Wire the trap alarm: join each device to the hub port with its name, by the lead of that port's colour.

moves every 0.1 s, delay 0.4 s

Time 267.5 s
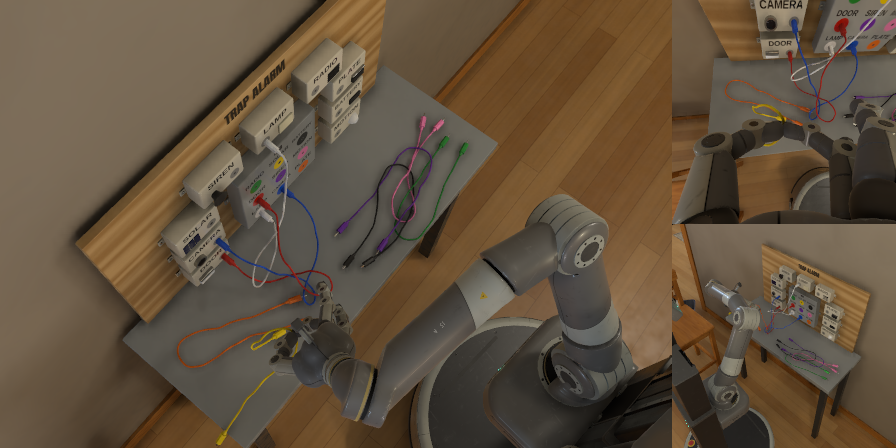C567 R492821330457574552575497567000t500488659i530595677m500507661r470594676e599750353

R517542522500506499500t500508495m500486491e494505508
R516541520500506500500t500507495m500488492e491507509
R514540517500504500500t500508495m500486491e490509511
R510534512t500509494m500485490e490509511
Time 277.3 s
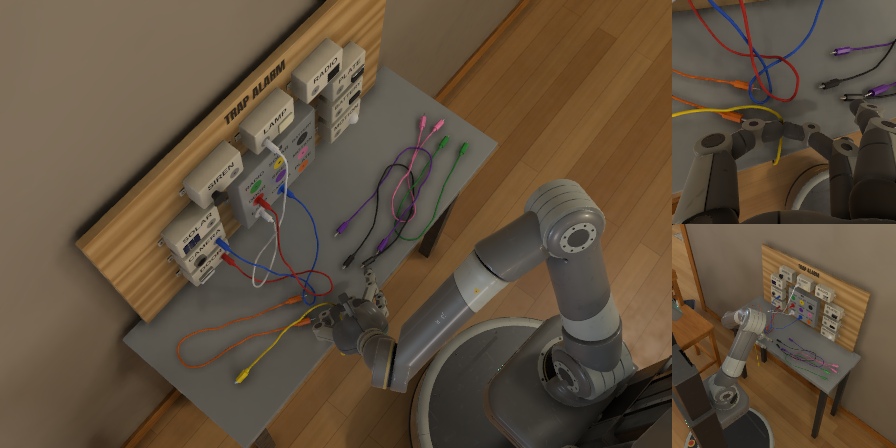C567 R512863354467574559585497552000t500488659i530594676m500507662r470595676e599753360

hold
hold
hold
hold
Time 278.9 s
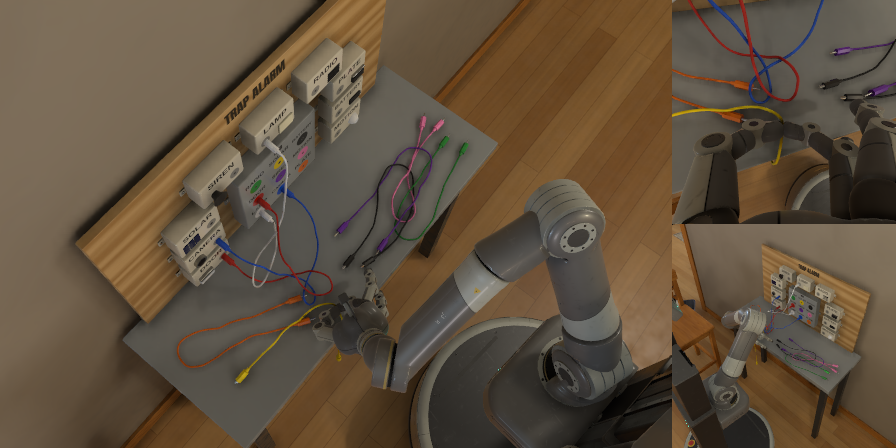C567 R512863354467574559585497552000t500488659i530594676m500507662r470595676e599753360

R494482491500498499500
R491473486500496499500e509494494
R487467482499495500500e509494494
R485465480499496500500m500491494e506494492
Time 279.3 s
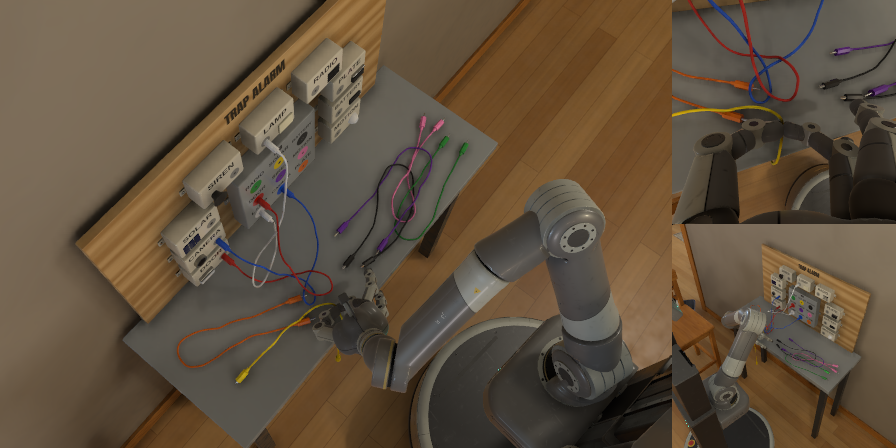C567 R512863354467574559585497552000t500488659i530594676m500507662r470595676e599753360

R483464478500495500500e503495491
R482465476500495500500e500497491
R481465475500495500500e496498492
R480467475500495500500e492500492
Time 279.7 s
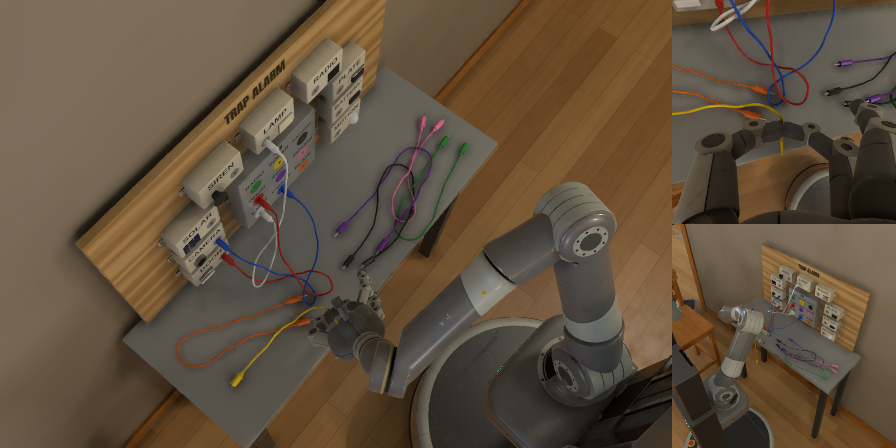C567 R508852348464574556582497557000t500488659i530594676m500507662r470595676e603751358

R479469474500495500500e489501492
R478470474500494500500e487502492
R477470473500494501500e485503492
R476471473500495501500e482505491
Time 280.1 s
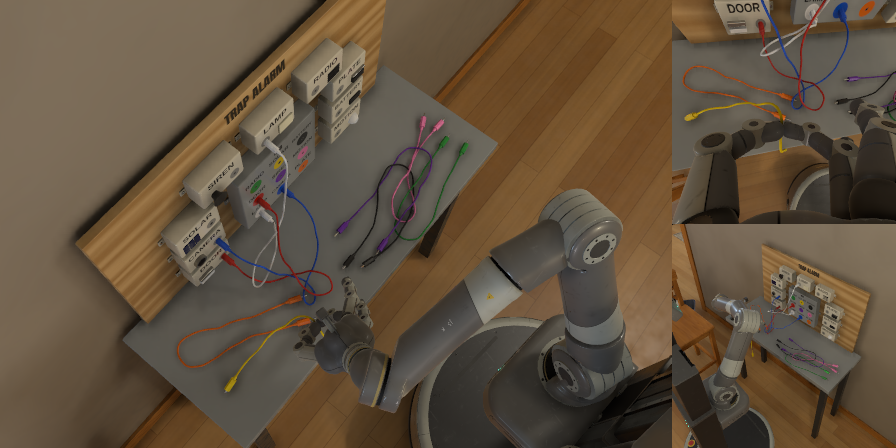C567 R500836337460575554578496563000t500488659i530594676m500507662r470595676e603749354

R476473472500495500500e480506490
R475474471500494501500e479508489
R475476471500494501500t500506496m500489493e476509488
R473480470500495501500t500507496m500488492e473511484
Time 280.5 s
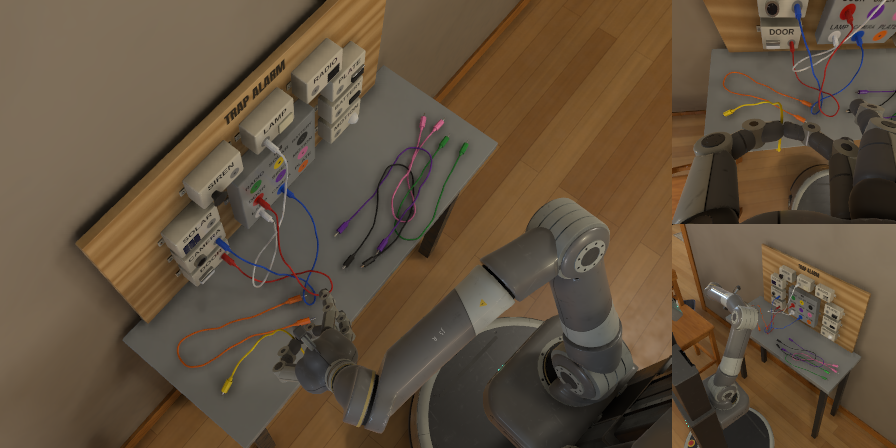C567 R491823325456575550572496569000t500488659i530594676m500507662r470595676e597750350

R471485468500497501500t500508495m500487491e470514480
R471490466500497501500m500486490e467517476
R470493465t500509494m500484489e467519473
R470495466e468521470
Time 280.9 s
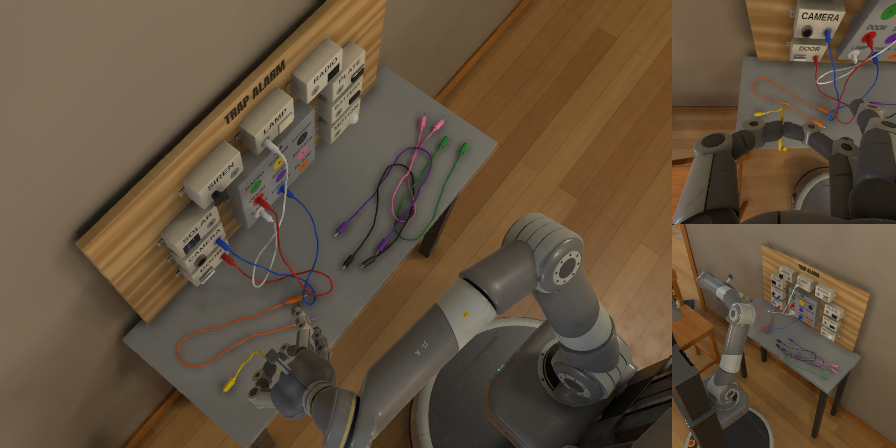C567 R480811312453575546567496574000t500488659i530594676m500507662r470595676e587754345

R470497466500499501500
R471497468
R474497472
R480499478
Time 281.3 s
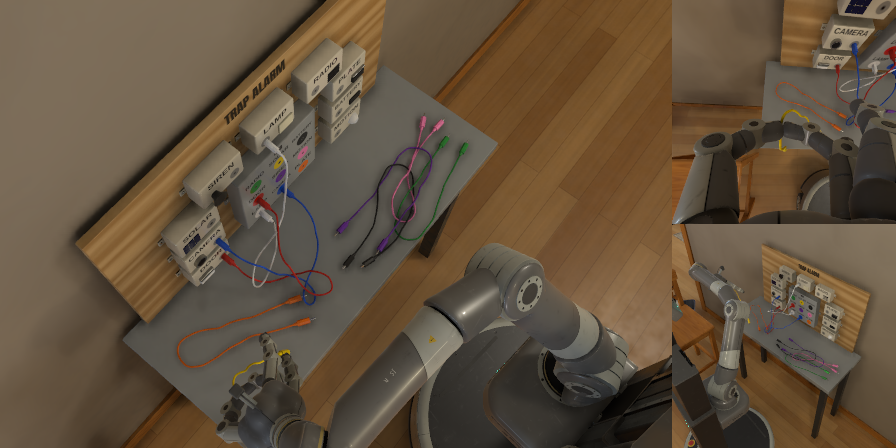C567 R467806298451575544564496577000t500488659i530594676m500507662r470595676e573761334

R485500485
R487499491500499502500
R487499495
R489501500t500508495m500486491r500499500
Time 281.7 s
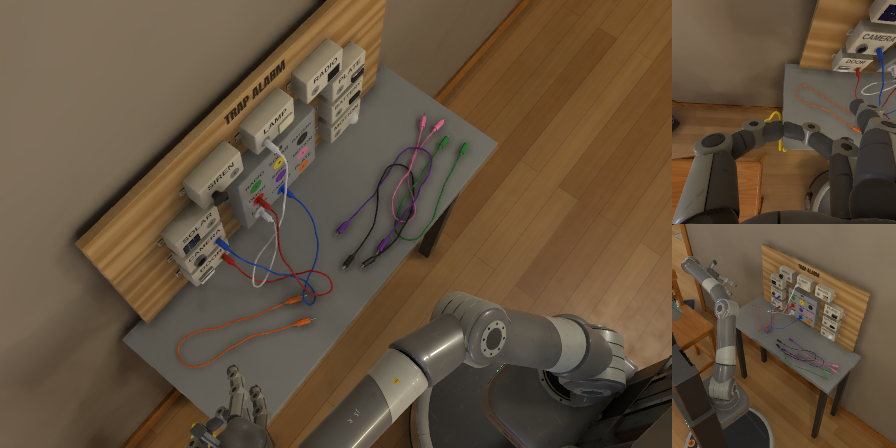C567 R454805283451575544563496577000t500488658i530594676m500507662r470595676e561772317

R491505503t500506497i500499501m500490494
R494511507t500505497m500491494
R497517510
R502519515
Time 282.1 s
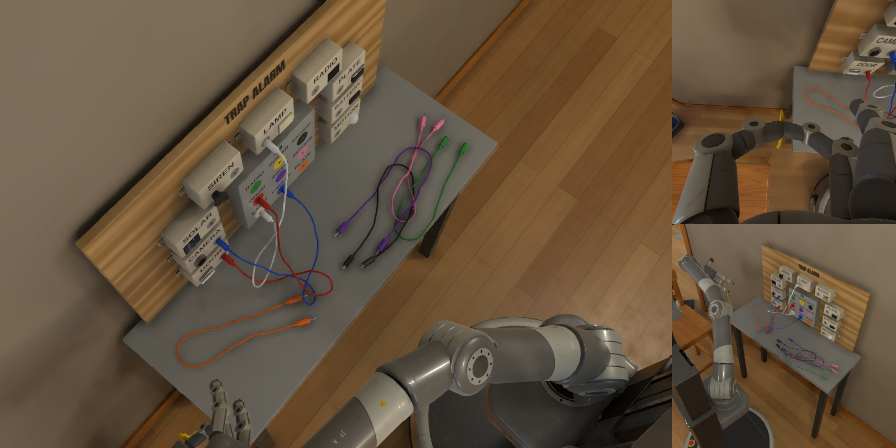C567 R448805278450575544563497578000t500488659i530594676m500507662r470595676e557778309

R506519518i500501500e502494529
R510514519m500490493r500501500
R511510520m500491494
R512504518t500506497m500490494
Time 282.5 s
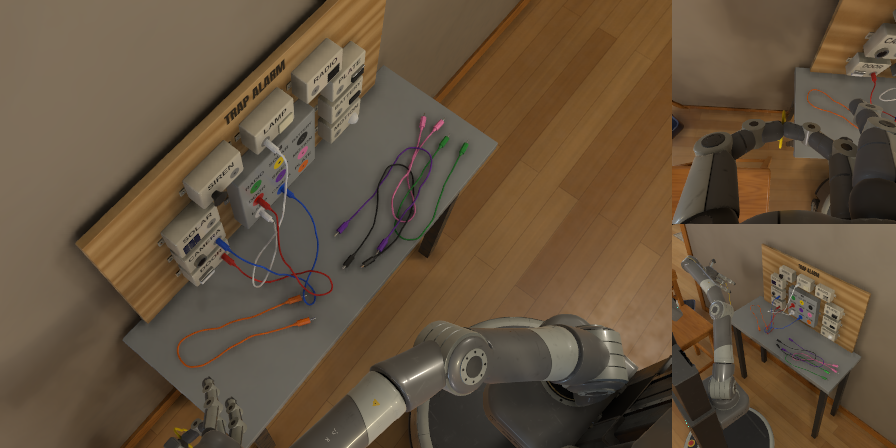C567 R445810281450574544563497578000t500488659i530594677m500507662r470594676e555779311

R512502516t500507496m500489493
R510500513500500499500t500506496m500490493r500499500
R509499511t500505497m500491494
R507500508
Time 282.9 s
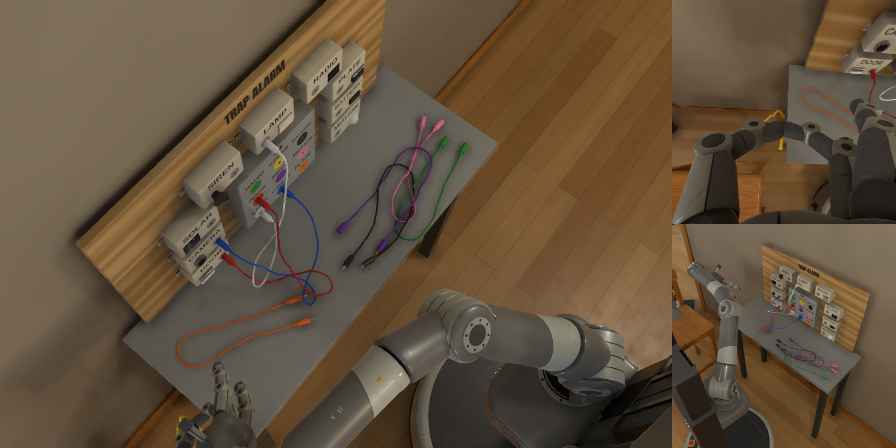C567 R449816289449574544563497578000t500488659i530595677m500507662r470595676e558775324

R506500507
R505500506
R505499506r500501500
R504499505
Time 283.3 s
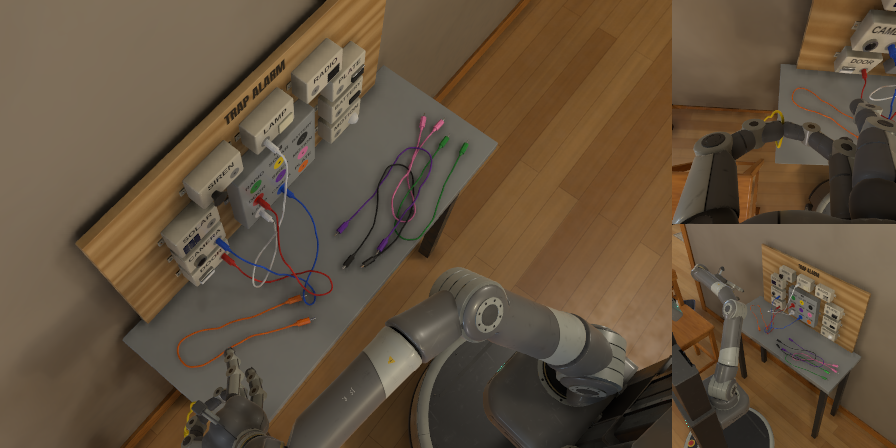C567 R453817295449574544563497578000t500488659i530595677m500507662r470594676e562771330

R504499505
R505500506
R506500507e504498509
R510498511
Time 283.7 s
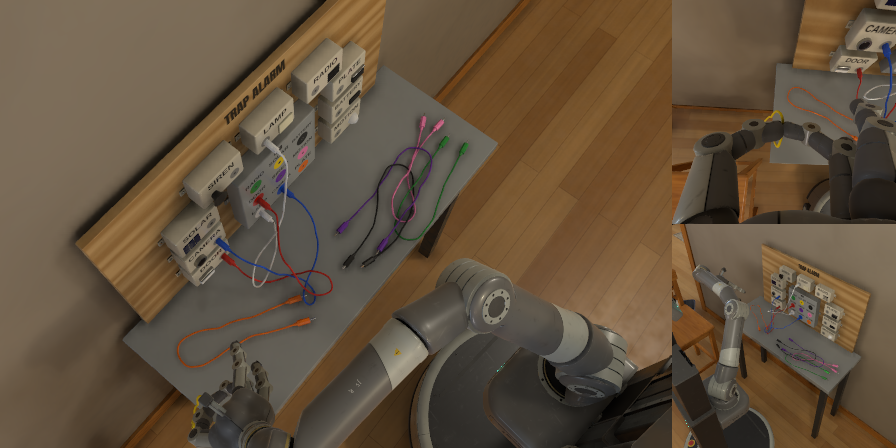C567 R455817298450574544563497578000t500488659i530595677m500507662r470594676e565768333

R514496516
R520495521500501500500
R524497525500502499500
R527500529500503499500e526485519
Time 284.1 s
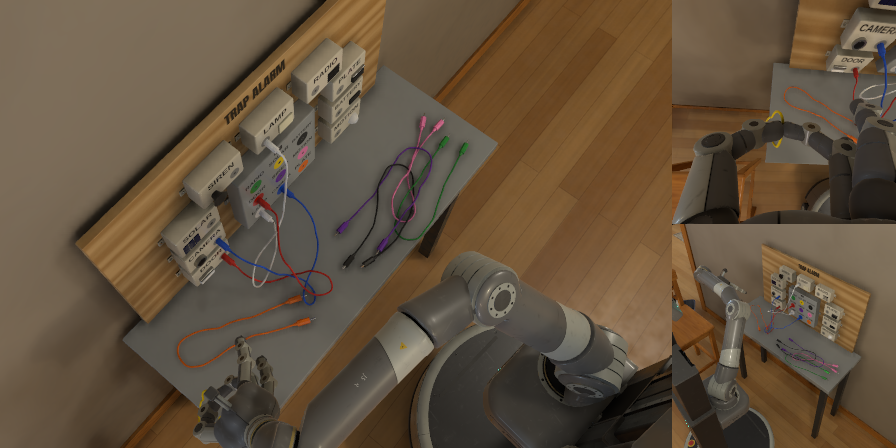C567 R457817300449574544563497578000t500488659i530595677m500507662r470595676e566767336

R528503529500504500500t500506496m500489493e527486518
R527507529500505500500t500507496m500488492e527487514
R527510527500505499500t500508495m500487491e525488510
R527513526500506499500t500509495m500485490e524489509
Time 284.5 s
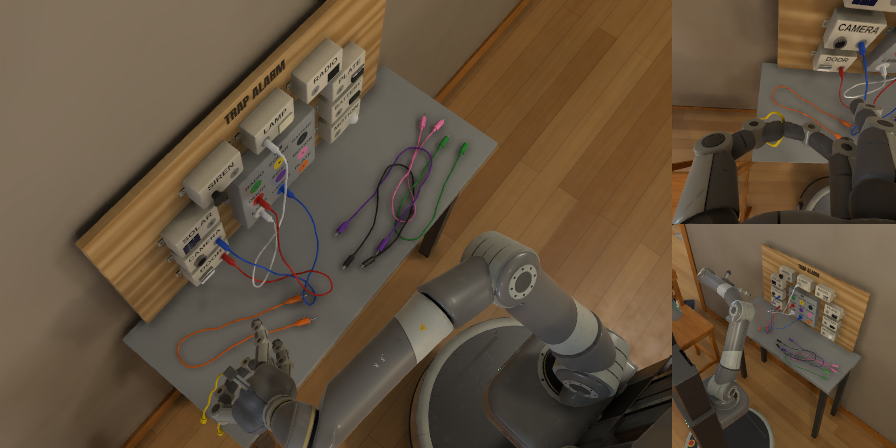C567 R466816310450574545564497577000t500488659i530595677m500507662r470595676e575761343

R526516525500506499500t500509494m500484489e522491507
R525519524500506499500e520492506
R524521523500506499500e517494505
R523523522500506499500e515495504
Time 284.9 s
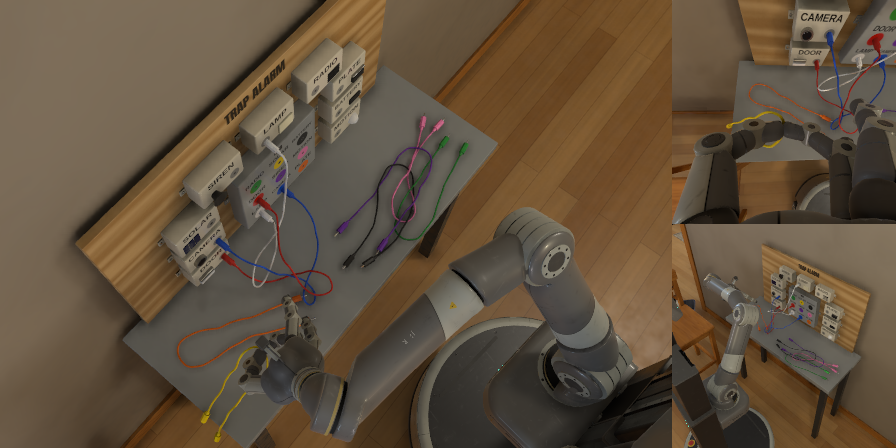C567 R478818322453574547568497573000t500488659i530595677m500507662r470595676e588755350

R523525522500506499500e513496504
R522526521500506499500t500509495m500485490e510497504
R521527520500506500500t500508495m500487491r500499500e507499504
R520529519500505500500t500507496m500488492e505500504
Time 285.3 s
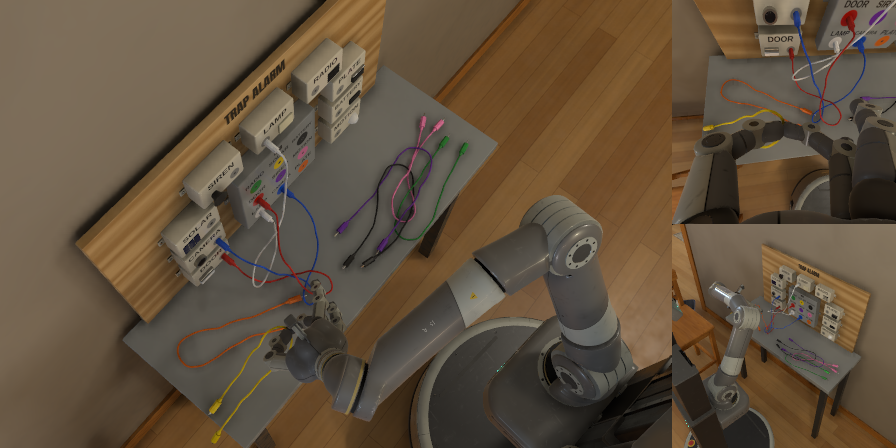C567 R489827333457574551574497567000t500488659i530595677m500507662r470595676e597751353

R520530519500505500500t500506496i500499500m500489493e503501505
R519530518500505499500t500507496m500488492e500502506
R517531516500505499500t500505497m500491494e497504506
R515530514e495505507
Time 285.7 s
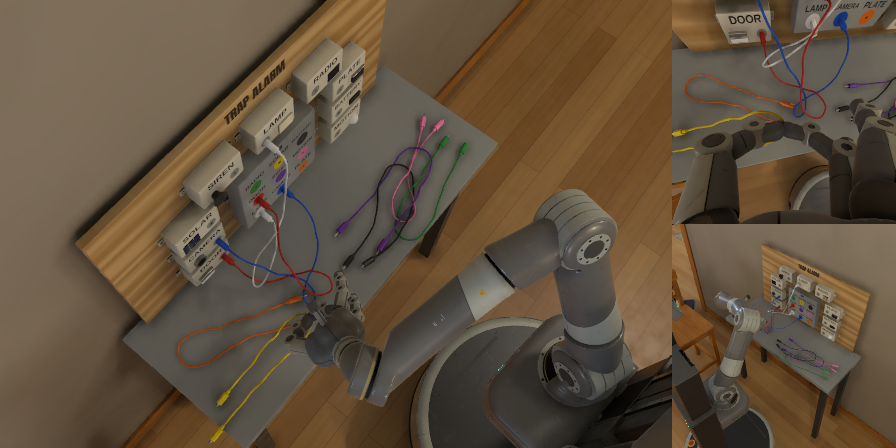C567 R498838342462574555580497560000t500488659i530595677m500507662r470594676e602750355

R513528511500502500500e494506508
R509523508500502500500r500501500
R505517504
R503508502
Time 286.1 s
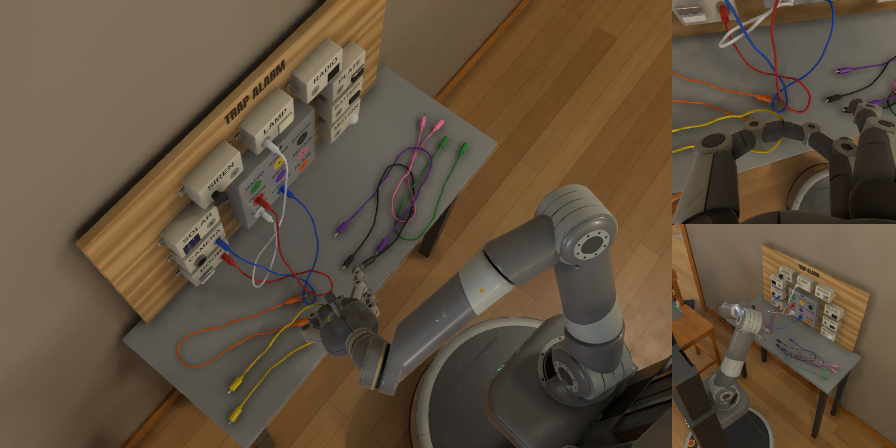C567 R507852351466574558584497554000t500488659i530594677m500507662r470594676e602751357

R501502501
hold
hold
Ri500501499
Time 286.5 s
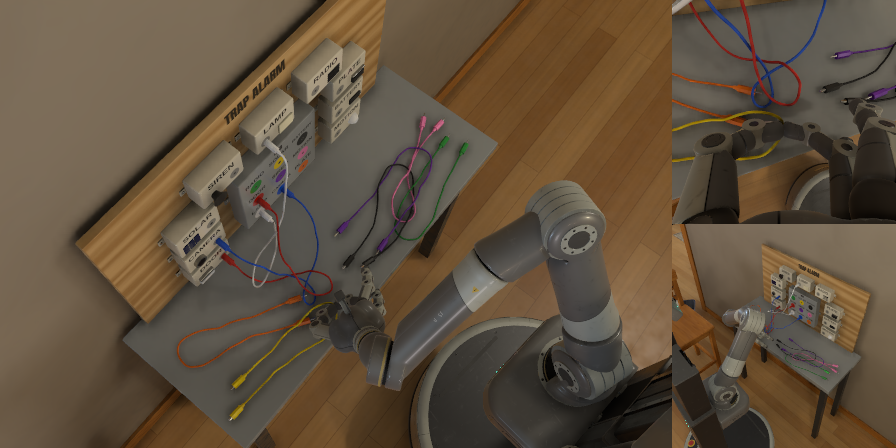C567 R511862354468574559586496552000t500488659i530594677m500507662r470595676e599753360

Rt500502498i500509496m500496496r500506497
Rt500495499i500520489m500505497r500510495
Rt500491499i500522486m500512498r500525484
Rt500490500i500522484m500512499r500520487
Ri500513490r500515489
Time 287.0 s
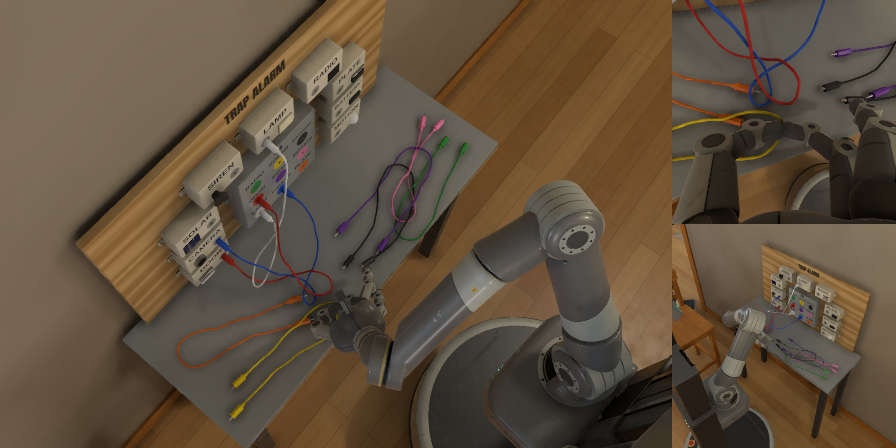C567 R511863354468574559586496552000t500488659i530594676m500507662r470595676e599753360

Rt500497500i500507494r500508493
Ri500503498r500505496
hold
hold
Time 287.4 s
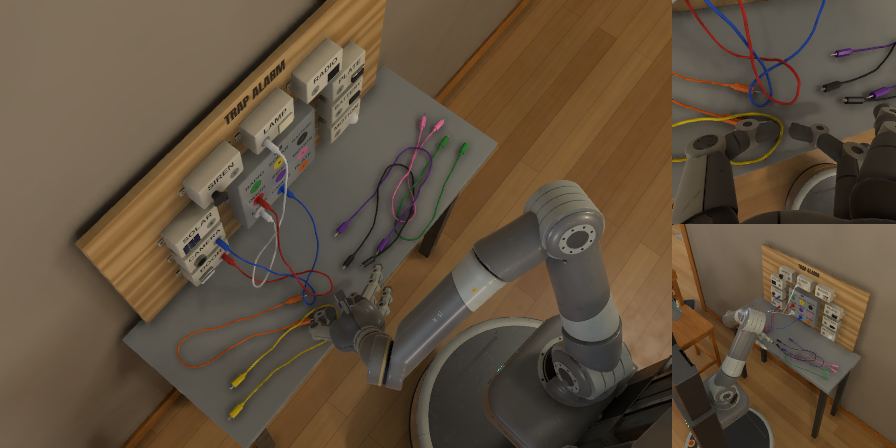C567 R511863355468574559586496552014t500480658i530620660m500517660r470618662e599753360

hold
hold
R500499500
hold
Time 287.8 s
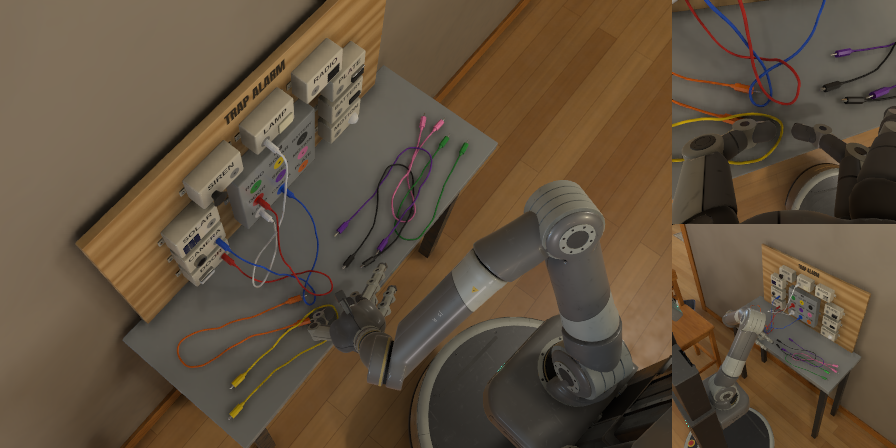C567 R511863355468574558585496552018t500478658i530625657m500519660r470625657e599753360

R500499500
R500497500
R500493500
R503484499499499499500
R506476500499497498500
R509476504499494498500
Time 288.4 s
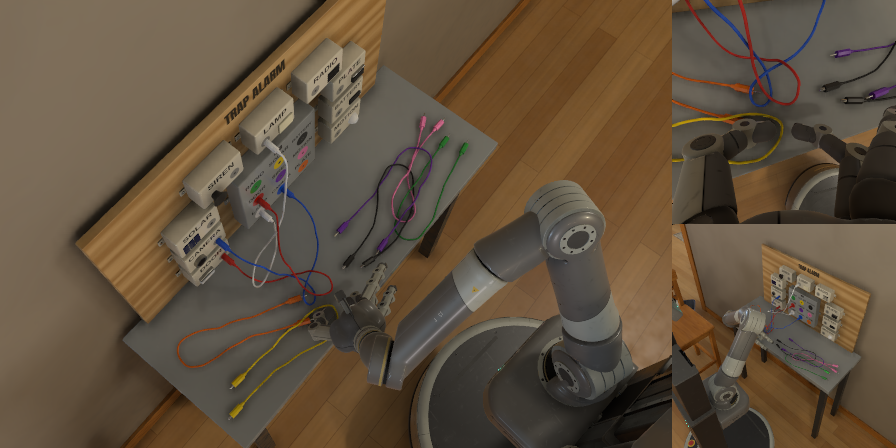C567 R511863355468574558586496552018t500478658i530625657m500520660r470625657e599753360

R509482508499492498500
R509485511499492498500e532497511
R510484511499492498500e530506525
R512486515499490499500e531517543
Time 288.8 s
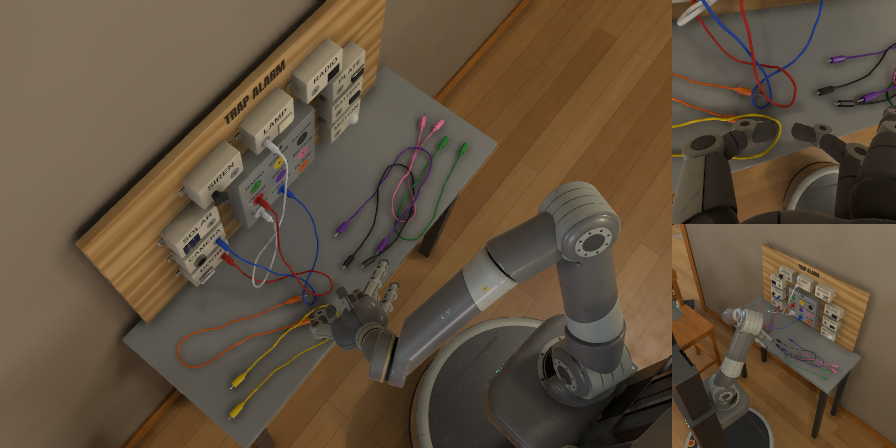C567 R512856354468575557584496554018t500478658i530625657m500520660r470624657e605750357

R514489521499488499500e536525552
R515491524499486499500e541530550
R516492524500485499500
R518493528500482499500e553536537
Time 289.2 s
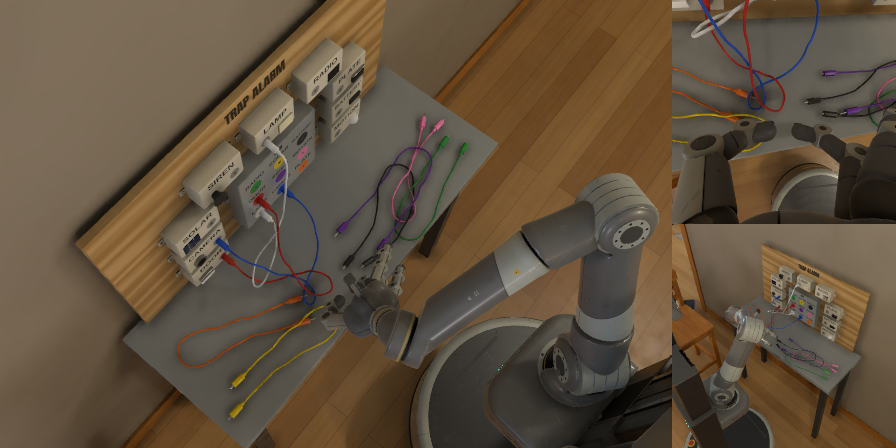C567 R516848358463577552577494564018t500478658i530625657m500520660r470624657e619749363

R520495531500479499500e561539529
R519496531500478500500e561540522
R515499527501479501500e551544520
R511501524502480502500e540552523
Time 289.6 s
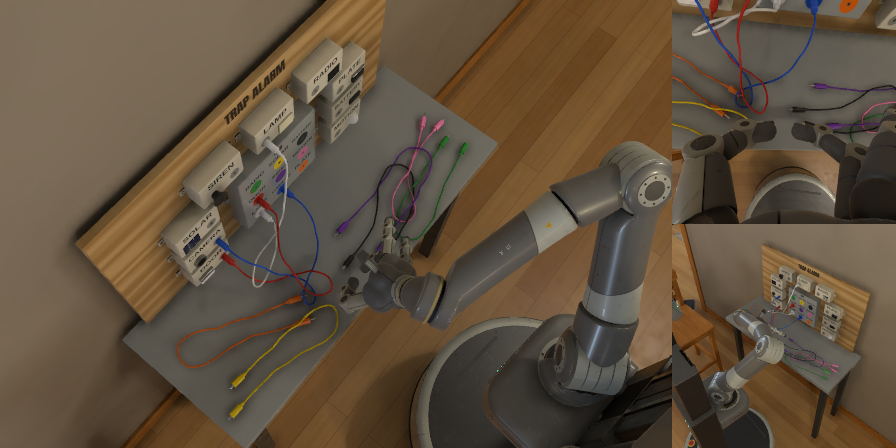C567 R523844368454578542562494578018t500478658i530625657m500520660r470624657e637761384

R510503523502480502500
R509503523501480503500
R507504523501479504500
R505505523501479504500
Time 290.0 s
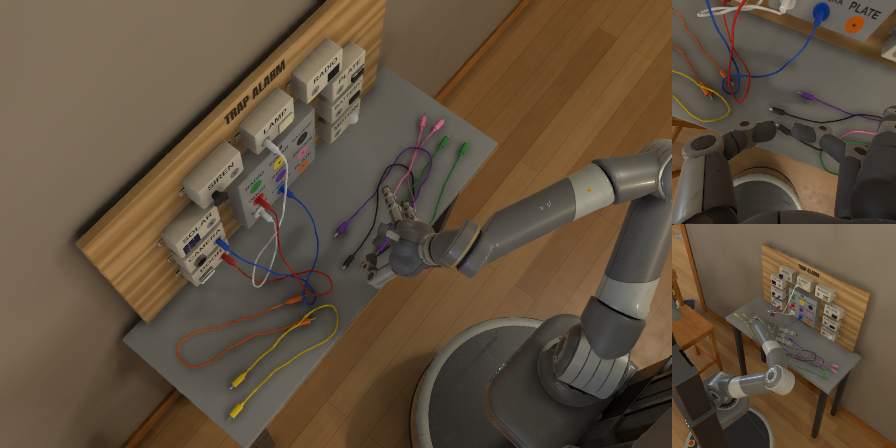C567 R530842380443578526533493594018t500478658i530625657m500520660r470624657e662779395

R502505523501477505500e507566512
R499507523501474506500e495569512
R494511523500471507500e482568512
R486516523499469509500e470565511
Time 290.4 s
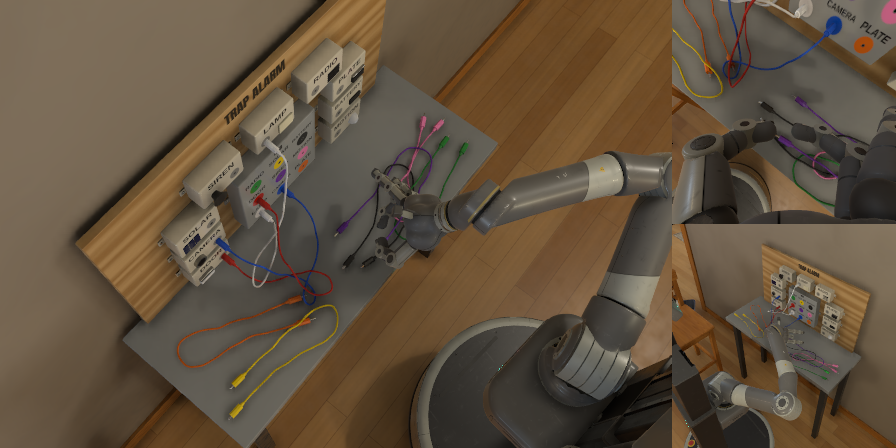C567 R534843390434575508503492600018t500478658i530625657m500520660r470624657e675807405

R480523522498469510500e459555510
R479527521497472509500e455542508
R480526518496477507500
R484521514497484506500
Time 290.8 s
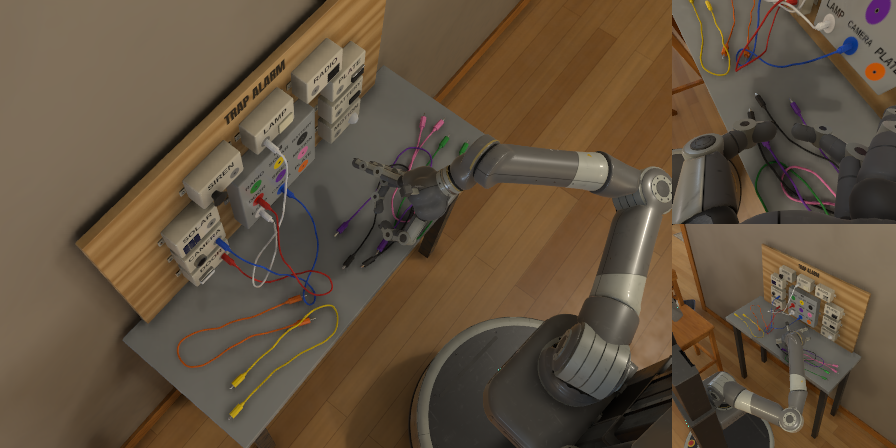C567 R533846400430568481465490593018t500478658i530625657m500520660r470625657e673837410

R489514509498490504500
R495506504
R499501501500500500500
hold
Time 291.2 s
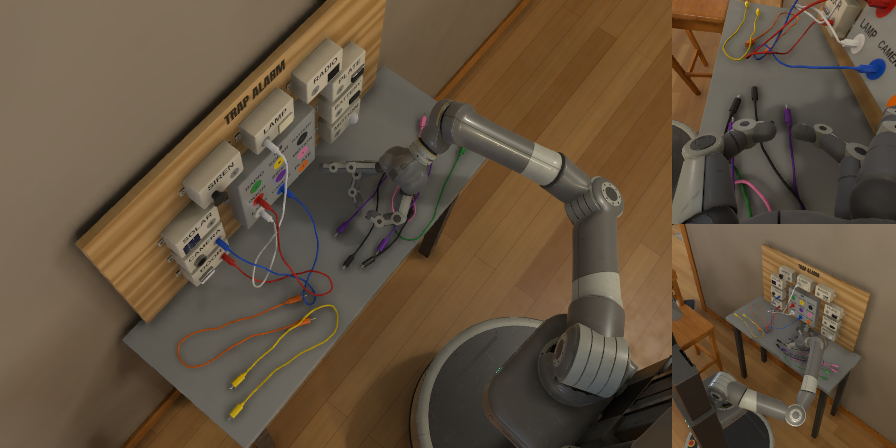C567 R525857408436557448431487571018t500478658i530625657m500520660r470624657e654856413

hold
R500500500
hold
hold
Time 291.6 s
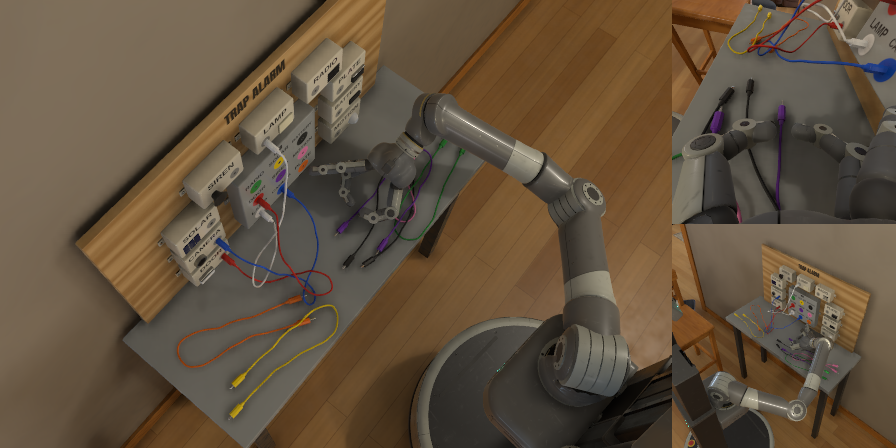C567 R522860410439553441425486565018t500478658i530625657m500520660r470624657e648859414

R496504495
R492508490
R488512487
R487513486
R490512488
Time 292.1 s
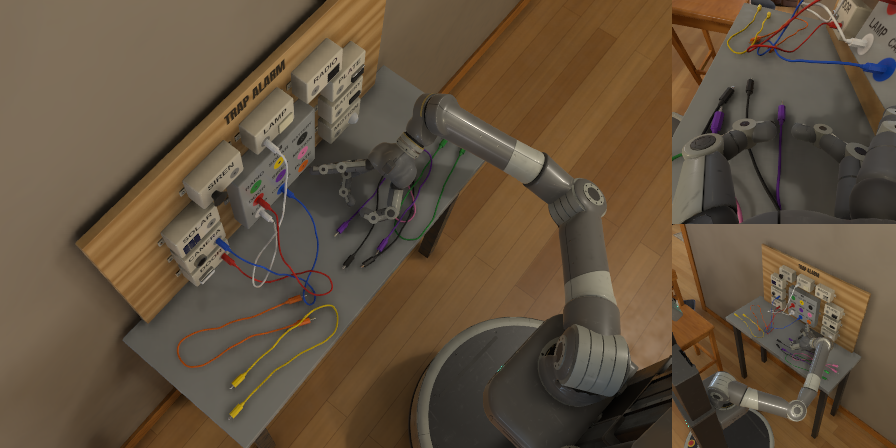C567 R522860410439554442425486565018t500478658i530625657m500520660r470625657e648859414

R494509492e499501500
R497505496
R499501499
hold
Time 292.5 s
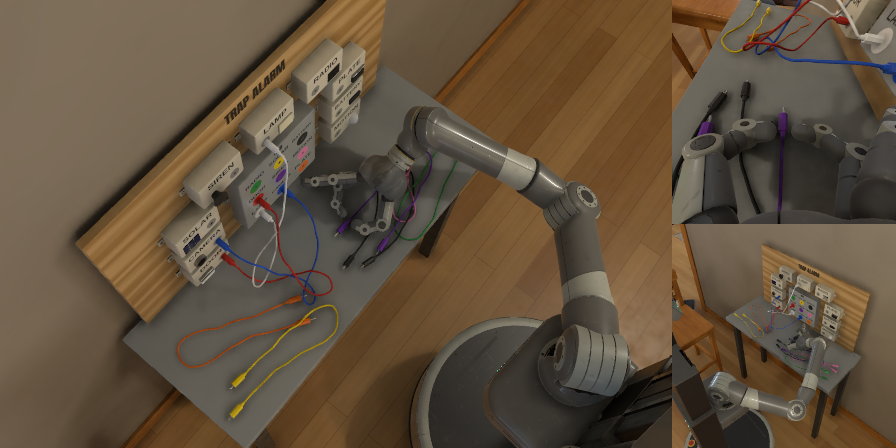C567 R516866404439554441425486565018t500478658i530625657m500520660r470624657e646862413

hold
hold
Rt500505500m500496500
hold
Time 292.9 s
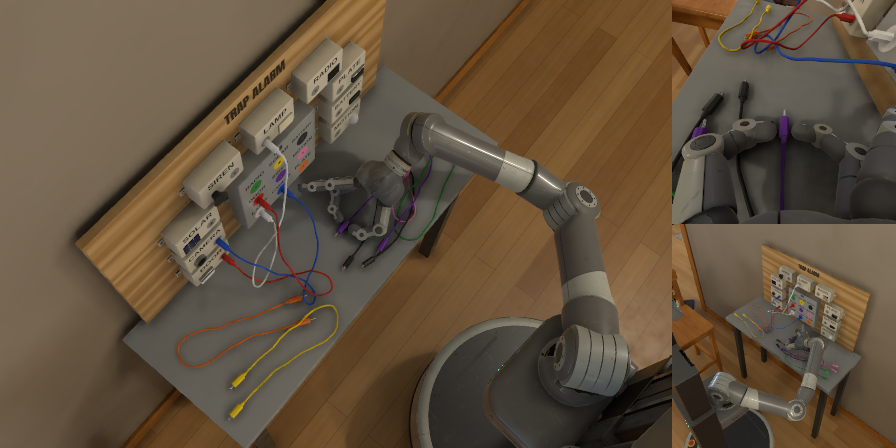C567 R515867403439554441425486565018t500478658i530625657m500520660r470625657e646863413

Rt500505500m500496500
Rt500504500m500496500
Rm500496500
Rt500503500m500496500
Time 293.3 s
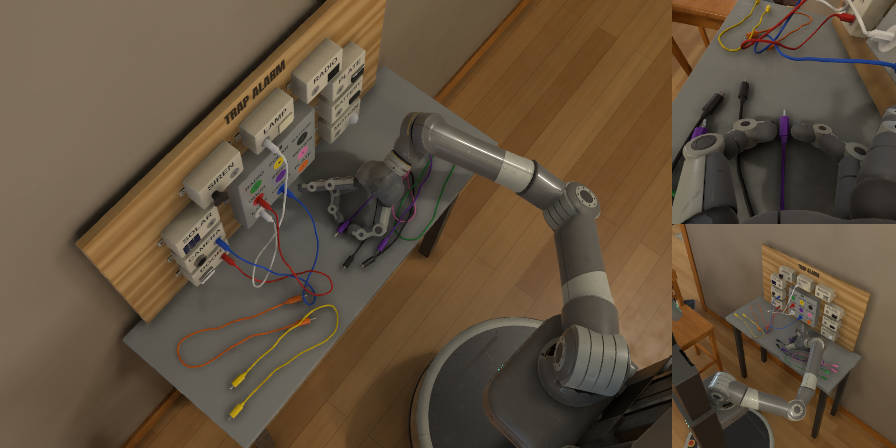C567 R515867403439554442425486565014t500480658i530625657m500518660r470625657e646863413

Rt500499500m500499500
Rt500503497i500498502m500493496r500497503
Rt500507495i500494505m500487492r500493506
Rt500511493i500492507m500482489
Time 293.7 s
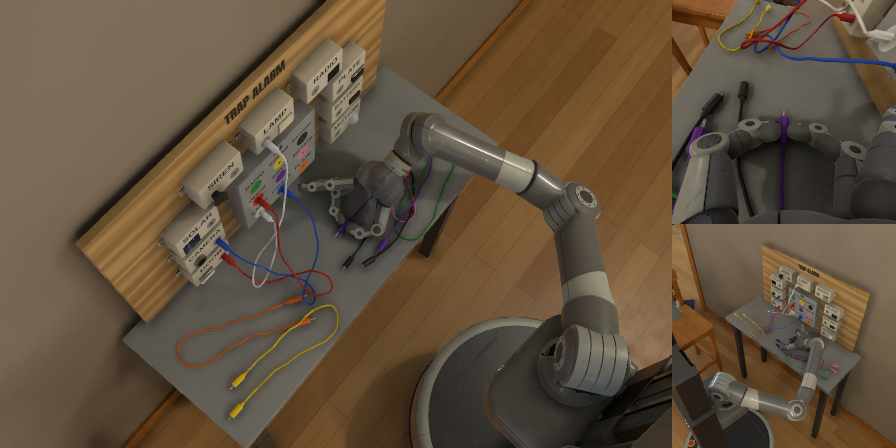C567 R515867403439554442425486565007t500484658i530625657m500514660r470625657e646863413

Ri500492506r500492507
Rt500512493i500492506m500481489r500492506
Ri500492506
Ri500492505r500492506
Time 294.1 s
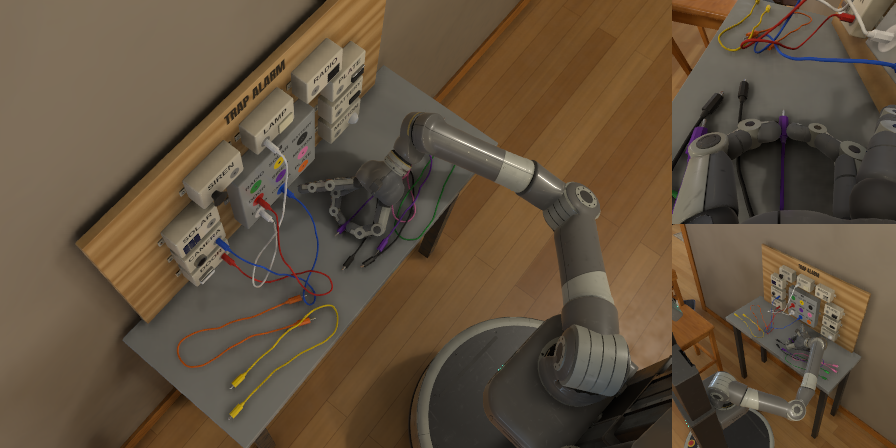C567 R515867403439554442425486565006t500484658i530621660m500513660r470623659e646863413

Ri500492505r500492506
R503494500499503499500t500517489i500494504m500474482
R509481501499508498500t500518488i500493504m500473480
R515467502499516498500t500519488m500471480r500492505
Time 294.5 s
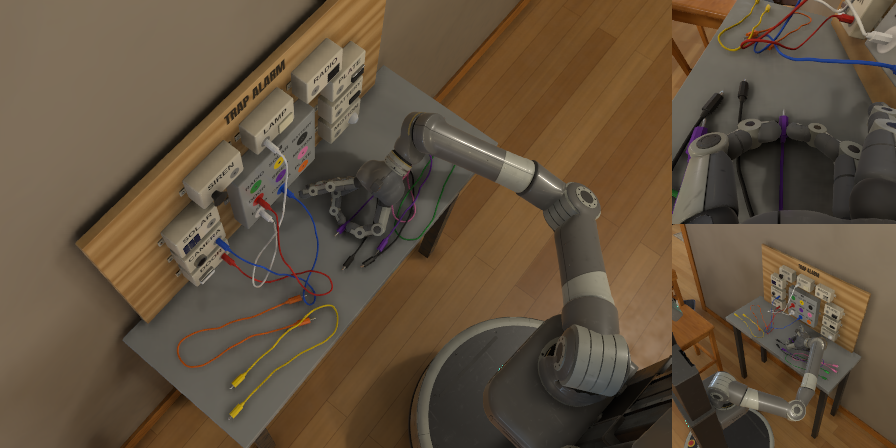C567 R515867403439554442425485565006t500484658i530612667m500513660r470619662e646863413

R517458505499525498500i500497501r500492505
R514459506499531498500t500516490i500496502m500475484r500492505e544472494
R509464506499533498500i500496502m500476484r500492505e538465494
R505469505499532499500t500518488i500496502m500473481r500492504
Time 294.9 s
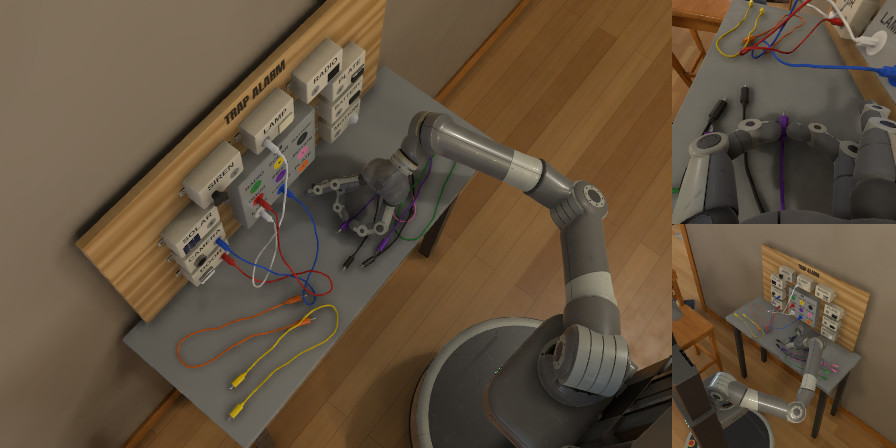C567 R518862404435554448431486571006t500484658i530603673m500513660r470612667e650861413

R502474504498530499500t500519487m500471479
R498479503498527500500r500496502e513445494
R496482502498526500500i500498500r500496502e502447495
R494483502498525500500
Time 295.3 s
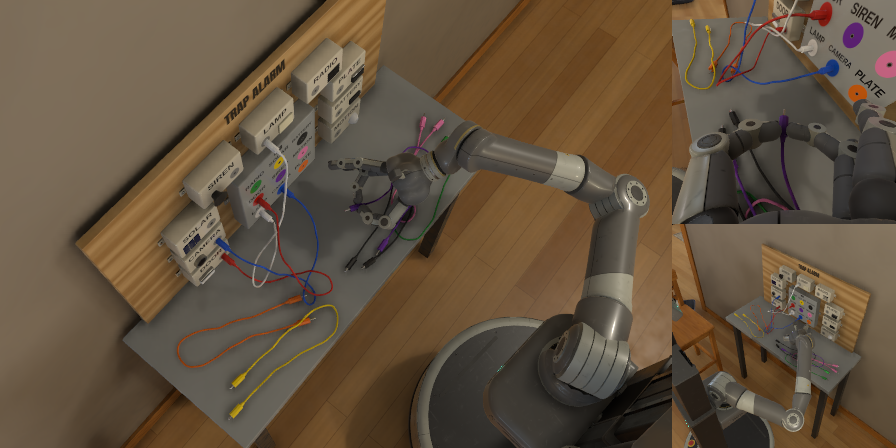C567 R523845407420557482471489595005t500484659i530598675m500513661r470602673e667848411

R491484501498524500500
R488486500498524500500e476442493
R480487499498524501500e462443493
R470490498497524502500e448443491
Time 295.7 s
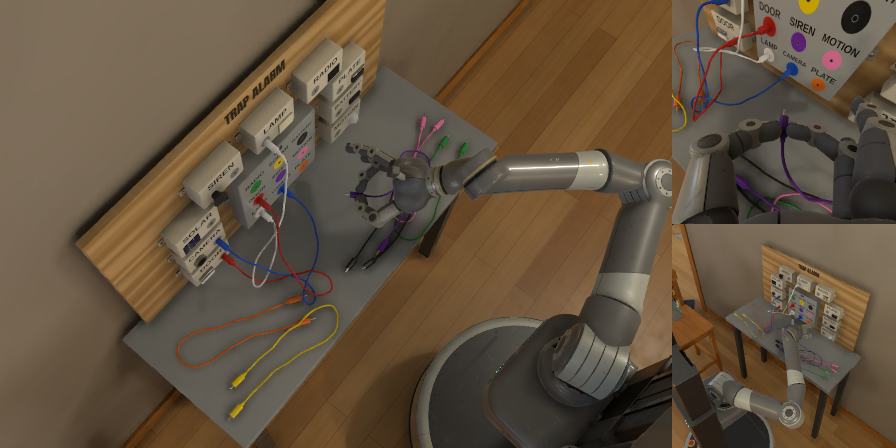C567 R522836409419557514512492599005t500485659i530595676m500513661r470596676e673823409

R462493497497522502500e438448488
R453498497498516502500e434467493
R448504499498509502500e437488499
R456506504
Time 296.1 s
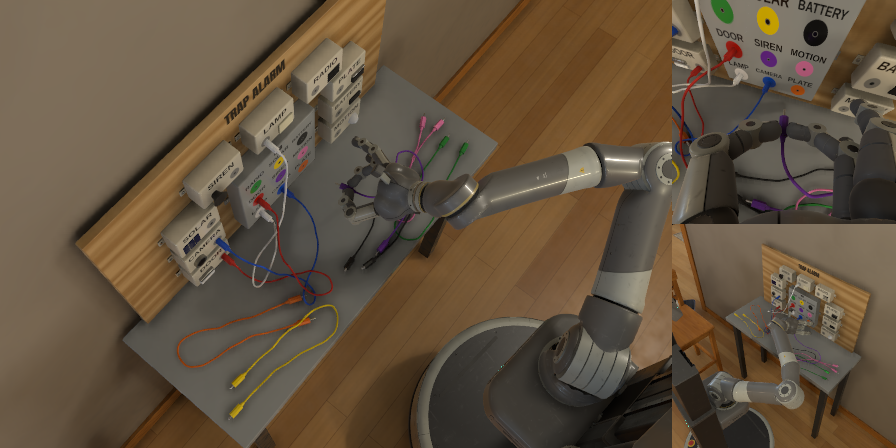C567 R515830410429558540546495589005t500485659i530595676m500513661r470595676e663798406

R470504506
R486503504500500501500
hold
Rt500516489i500498501m500475483r500498501
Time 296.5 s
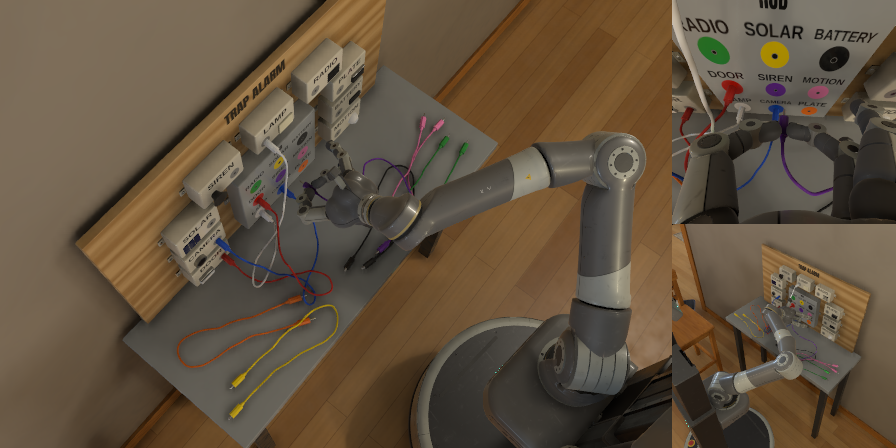C567 R494830409436558551563500578005t500485659i530595676m500513661r470595677e635783403

Rt500513492i500494503m500479488r500496502
Rt500510494i500495502m500484491r500496501
Ri500499501r500499500
Ri500502499
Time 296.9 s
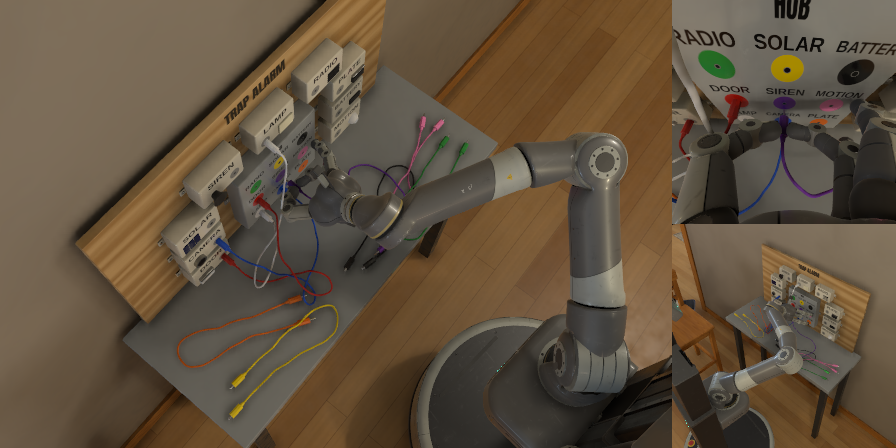C567 R489831410436557552563500578005t500485659i530595676m500513661r470595677e627784403

Ri500509496r500510495
Ri500517491r500517491
Ri500517491r500517491
Ri500517490r500517490
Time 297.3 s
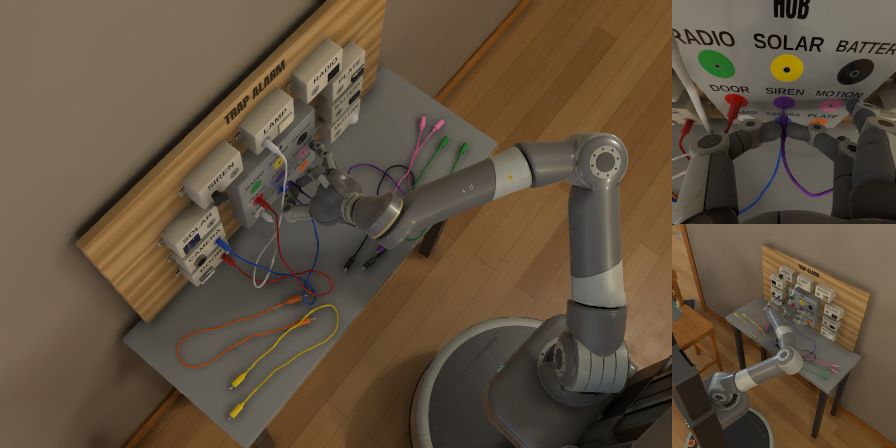C567 R489831410436557552563500578005t500484659i530591678m500513661r470591678e628784403

Ri500516489r500516488
Ri500515489r500515488
Ri500511491
Rr500506495
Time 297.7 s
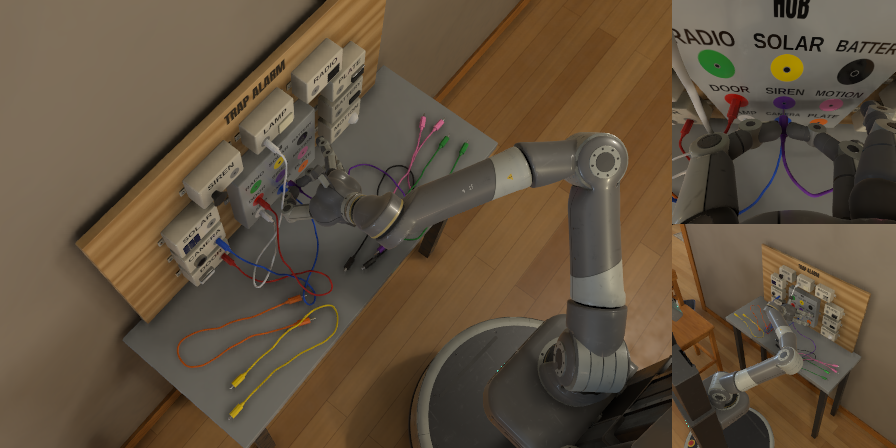C567 R489831410436557552563500578005t500484659i530608669m500513661r470608669e628784403

hold
hold
R499499501500501499500
R498499502500502498500
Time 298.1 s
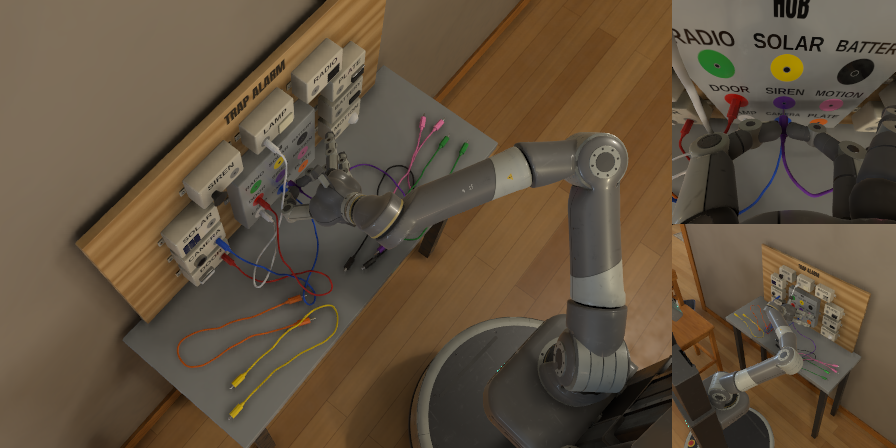C567 R489831410436557552563500578005t500484659i530625657m500513661r470625657e628784403

R496499502
R496500503
R496500504
R497500503
R497500503
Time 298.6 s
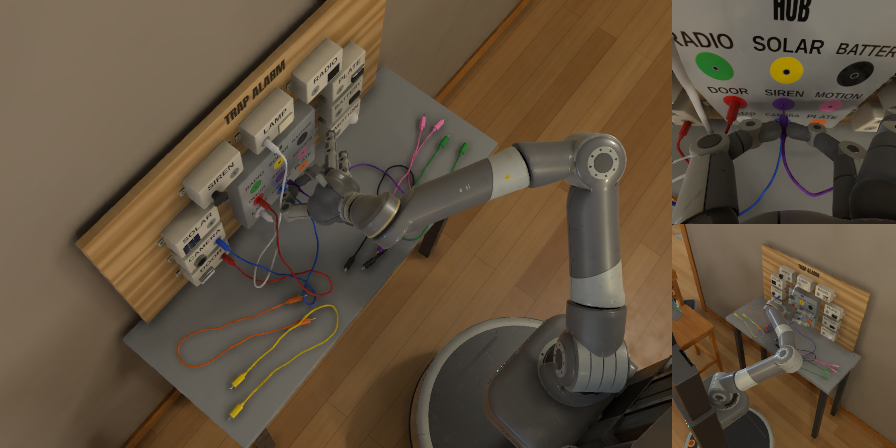C567 R488831411438558553564499577005t500484659i530626656m500513661r470626655e626783402

R496500504
R495500504e496505503
R495500504
hold
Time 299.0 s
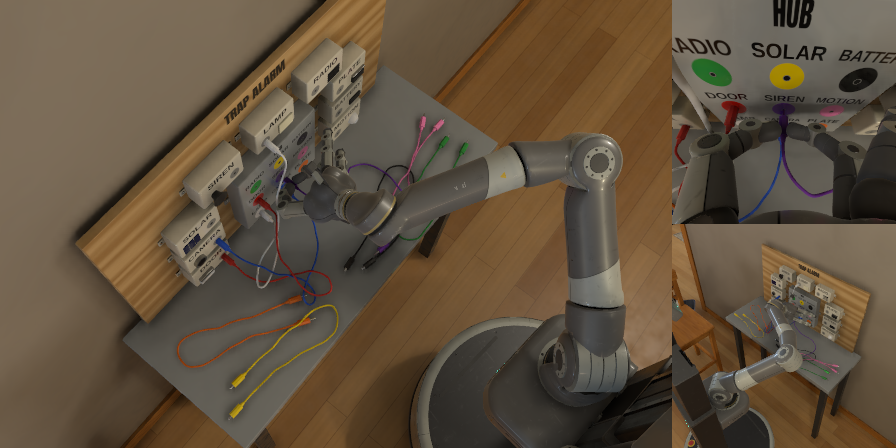C567 R487831412438558553564499577005t500484659i530626656m500513661r470626655e625783402

R498500502
hold
hold
hold
